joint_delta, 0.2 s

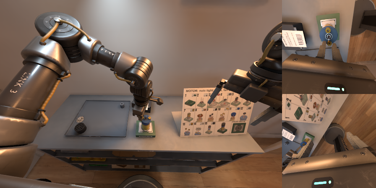R joints 150 41 -113 133 -74 44 -142, 359 -267 340, 0 0 -100, -63 -77 0, 110. L joints 115 4 -111 113 -63 15 -86, 431 40 145, 0 0 -100, -97 24 0, 20. Torso joints 687. Base. Camera 133 9 589, 73 8 -67, 11 -99 0

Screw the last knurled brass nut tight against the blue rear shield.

R500499500500500500501500 L482506527504469492795508 B500500500
